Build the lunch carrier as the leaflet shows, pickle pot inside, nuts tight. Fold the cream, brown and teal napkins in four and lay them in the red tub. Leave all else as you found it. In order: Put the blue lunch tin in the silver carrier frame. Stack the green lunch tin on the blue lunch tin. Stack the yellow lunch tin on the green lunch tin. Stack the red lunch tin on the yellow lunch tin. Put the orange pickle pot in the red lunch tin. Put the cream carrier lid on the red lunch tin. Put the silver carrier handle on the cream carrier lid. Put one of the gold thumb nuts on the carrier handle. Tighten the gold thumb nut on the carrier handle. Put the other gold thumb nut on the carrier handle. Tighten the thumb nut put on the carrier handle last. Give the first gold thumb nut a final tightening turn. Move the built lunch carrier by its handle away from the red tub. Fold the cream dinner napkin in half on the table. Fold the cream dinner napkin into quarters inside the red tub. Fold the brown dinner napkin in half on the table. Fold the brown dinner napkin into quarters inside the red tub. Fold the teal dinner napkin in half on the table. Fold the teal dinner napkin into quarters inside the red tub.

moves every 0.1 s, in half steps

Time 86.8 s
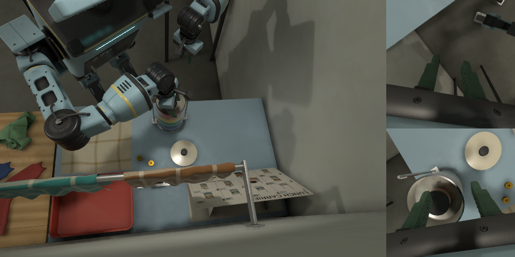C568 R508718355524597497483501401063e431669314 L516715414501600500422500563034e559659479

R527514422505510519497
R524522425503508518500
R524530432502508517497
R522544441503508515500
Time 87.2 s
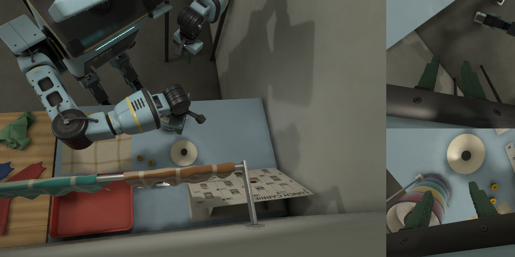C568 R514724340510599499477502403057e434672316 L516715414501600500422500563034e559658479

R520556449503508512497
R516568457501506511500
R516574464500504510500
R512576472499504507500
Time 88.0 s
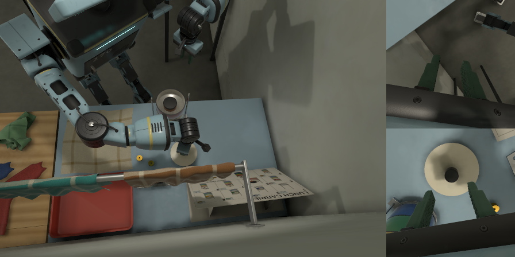C568 R518755328500600500471500404054e442688321 L516715414501600500422500563034e559658479

R502560497
R503546500
R501534498
R501516498
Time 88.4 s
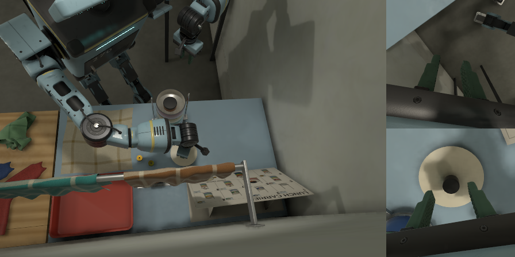C568 R518765328500600500472500404054e443694323 L516715414501600500422500563034e559658479

hold
R500500500
hold
R500502500500502500497
R500506500
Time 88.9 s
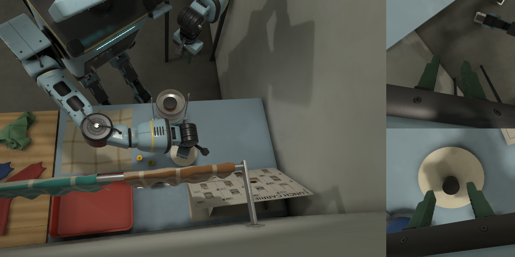C568 R519765328500600500471500404051e443694323 L516715414501600500422500563034e559658479

R500512500
R500520500
R500524500500500500496
R500526500
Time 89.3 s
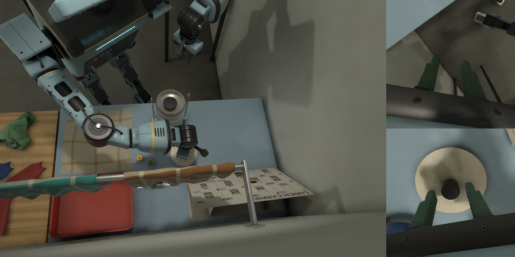C568 R519769328500600500471500404047e444697324 L516715414501600500422500563034e559659479

R500526500
R497522500
R500516500
R500508500
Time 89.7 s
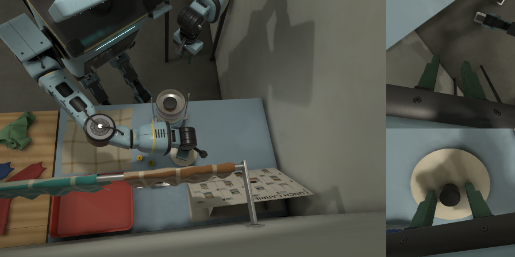C568 R518774328500600500471500404047e444699325 L516715414501600500422500563034e559658479

hold
hold
R500500500500500500492
hold
R500500500500500500492
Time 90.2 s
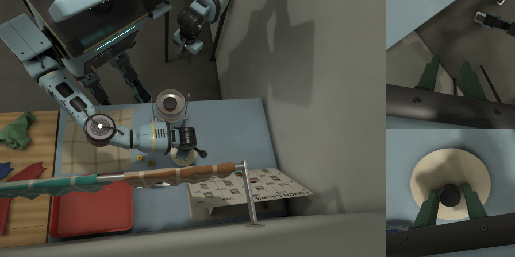C568 R518774328500600500471500404039e444699325 L516715414501600500422500563034e559658479

hold
R500500500500500500492
hold
R500500500500500500492
hold
R500500500500500500492
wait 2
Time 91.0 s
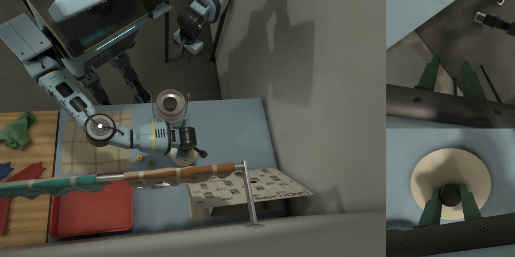C568 R518774328500600500471500404029e444699325 L516715414501600500422500563034e559659479

R500488500
R500474500e498478493
R500456500
R499442502500502500500
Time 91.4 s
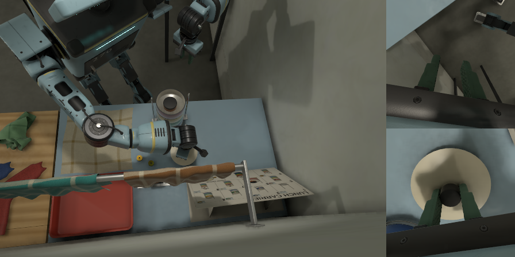C568 R518769328500600500471500404029e443695324 L516715414501600500422500563034e559658479

R496428505500506500500
R495418506500510500500
R494412508502514501500
R494408511502516501500
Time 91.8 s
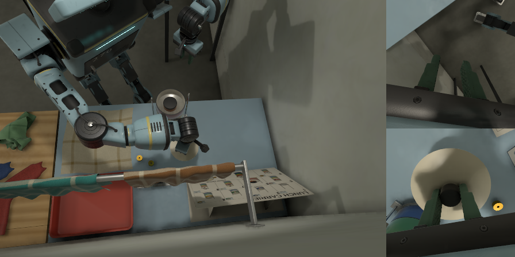C568 R517751329500600500464500407029e441686321 L516715414501600500422500563034e559658479

R493408512500516500500
R492410514500516500500
R489412520502518501500
R487414526502522501500
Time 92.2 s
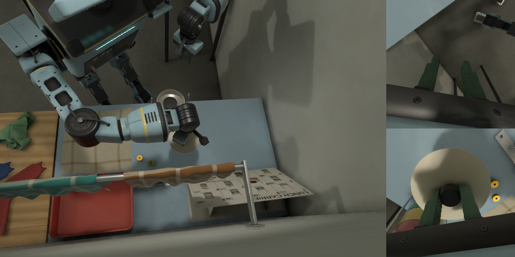C568 R516732332500600500452500412029e439676319 L516715414500600500422500563034e559658479

R483416535499524502500
R480420541499524502500
R480428548500526500500
R478440554502528501500
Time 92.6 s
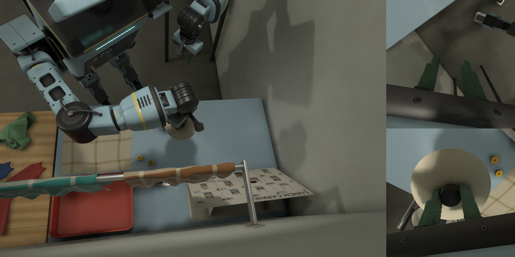C568 R512714341500600499436500423029e438667319 L516715414500600500422500563034e559658479

R475456564502528501500e496466505
R474470574502528501500e503472510
R474486581502528501500e504476511
R472496583502528501500e508484512
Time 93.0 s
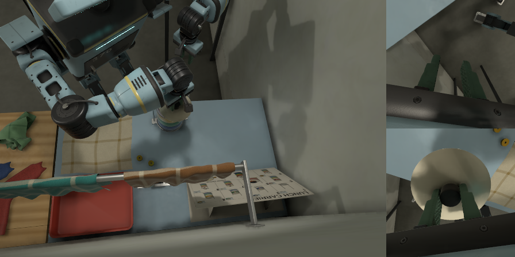C568 R506707357500600500421500439029e438660321 L516715414500600500422500563034e559659479

R477504571500526500500
R482510555500520500500
R488524534502512501500
R493532518502506501500
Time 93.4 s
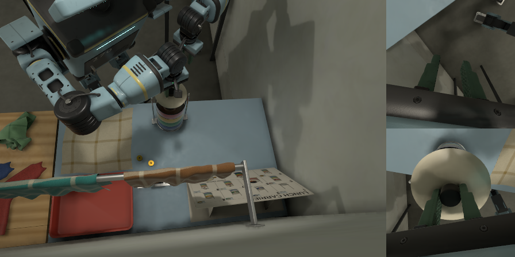C568 R502710369500600500413500451029e440660323 L516715414501600500422500563034e559659479

R498538509
R500538503500502500500
R500538500
R501536498
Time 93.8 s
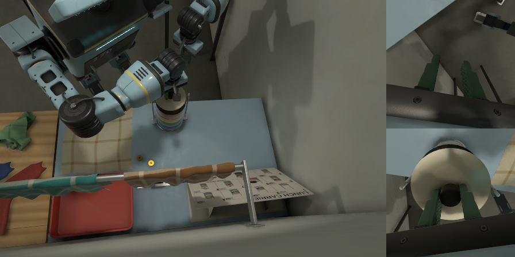C568 R501718370500600500412500453029e441664322 L516715414501600500422500563034e559659479

R501528498
R498520499
R498510499
R500502500
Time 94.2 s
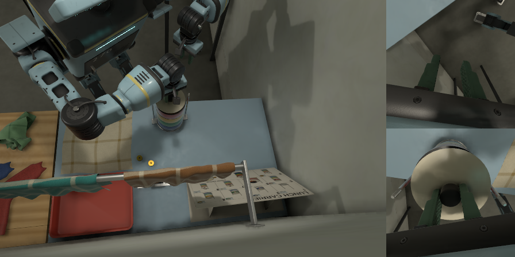C568 R501723370500600500412500452029e441667322 L516715414501600500422500563034e559659479

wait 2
R502502501
R503506500498500499500
R503510500
R500512500
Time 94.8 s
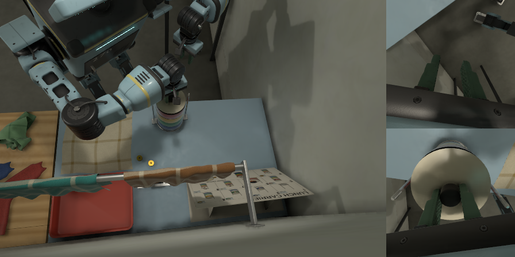C568 R502724370500600500412500453029e441667322 L516715414501600500422500563034e559659479

R500512500
R500512500
R500510500
R500508500
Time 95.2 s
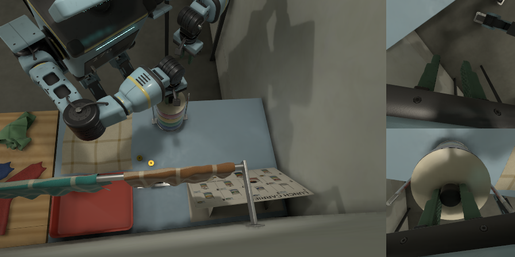C568 R502727370500600500412500453029e442669322 L516715414501600500422500563034e559659479

hold
hold
R500504500500500500517
hold
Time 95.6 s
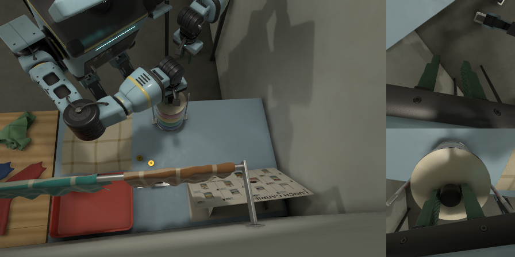C568 R502727370501600500412500452041e442669322 L516715414501600500422500563034e559659479

hold
hold
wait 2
R498492499
R498478499
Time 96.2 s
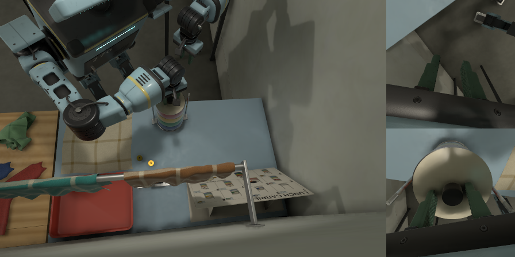C568 R502726370500600499412500452046e442668322 L516715414500600500422500563034e559659479

R500464497500502500500
R499458494500504500500
R497460485500510500500
R496470473499516502500
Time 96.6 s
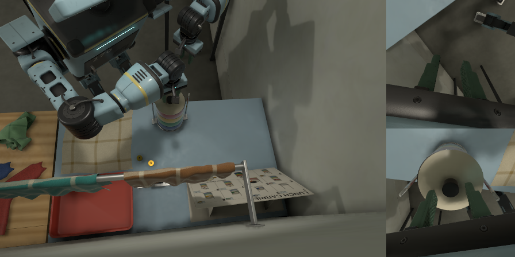C568 R501717367500600499409500457046e440664321 L516715414501600500422500563034e559659479

R496482463497524500500
R495492458497530500503
R495498452497532500500
R493500451497532500500e476490486
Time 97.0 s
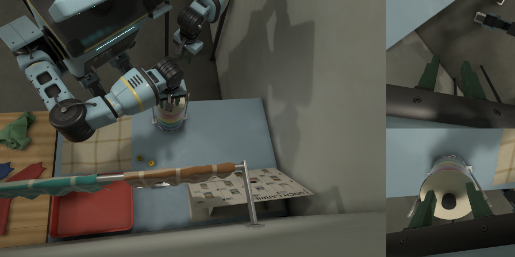C568 R500716358500600497402499479049e436663319 L516715414501600500422500563034e559659479

R494500449497532500500
R493500451497532500500
R493500451497532500500
R493500451497532500500
